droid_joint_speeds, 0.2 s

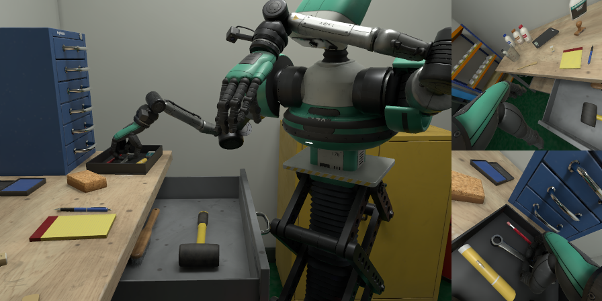R joints -20 40 51 121 32 -88 34, 330 -582 159, 0 0 -100, 63 -78 0, 2, tips 18 33 106, 19 58 108, 7 43 69, -10 40 61, -21 39 55. L joints 112 25 -78 108 71 -98 79, 467 -10 372, 0 0 -100, -100 0 0, 96, tips 15 12 123, 21 -106 124, 4 -106 125, -13 -107 122, -28 -104 102. Torso joints 237. Camera 1034 411 493, -75 -61 -25, -63 78 0

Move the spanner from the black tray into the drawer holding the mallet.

[0.09, 0.14, 0.13, 0.04, 0.12, -0.23, -0.01, 1.00, 0.000, 0.000, 0.000, 0.000, 0.000, 0.000, 0.000, 0.000, -0.009, 0.000, 0.005, -0.009, 0.000, 0.005, -0.003, 0.00, 0.00, 0.00, 0.00, 0.00, 0.00, 0.00, 0.00, 0.000, 0.000, 0.000, 0.000, 0.000, 0.000, 0.000, 0.000, 0.000, 0.000, 0.000, 0.000, 0.000, 0.000, 0.000, 0.000]
